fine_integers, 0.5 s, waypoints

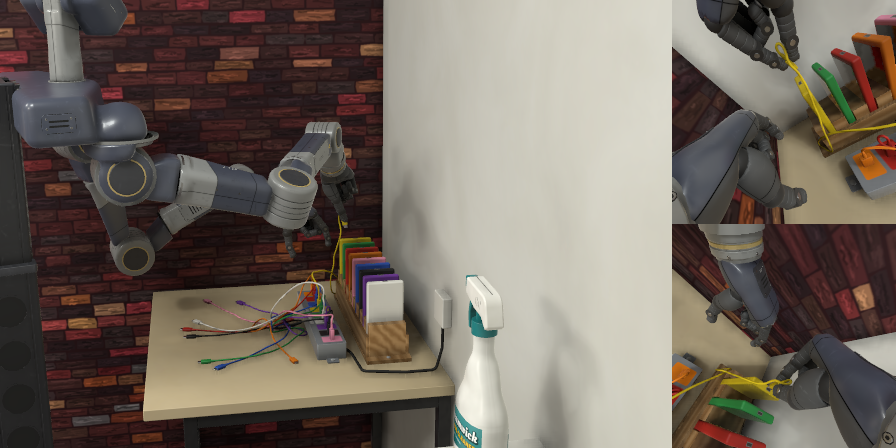R 636 66 216, 29 -12 -95, 34 94 -1, 0, tips 14 39 125, 16 55 126, 6 45 63, -10 42 56, -22 42 51. L 591 157 122, 23 -9 -97, -95 20 -24, 50, tips 15 -2 124, 15 -91 125, 6 -44 74, -10 -40 66, -21 -39 60. Base. Camera -228 -1751 739, 41 88 -26, 91 -42 -1
63567,6565,21615,4802,27849,-989,0,1415,3903,12508,1597,5517,12624,641,4493,6295,-995,4183,5603,-2191,4197,5090,59133,15655,12232,-18797,23402,-3247,5049,1535,-197,12439,1464,-9139,12540,603,-4355,7430,-979,-4038,6605,-2141,-3881,5966,0,0,0

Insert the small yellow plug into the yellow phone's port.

66144,6531,19915,4824,27768,-1011,0,1594,5293,12058,1795,4090,12109,641,4489,6275,-1045,4133,5669,-2156,4199,5075,61828,17103,12104,-19743,23290,-1224,5019,1617,-276,12385,1473,-9119,12472,657,-4403,7366,-981,-4042,6620,-2131,-3901,6012,-27,-18,-4
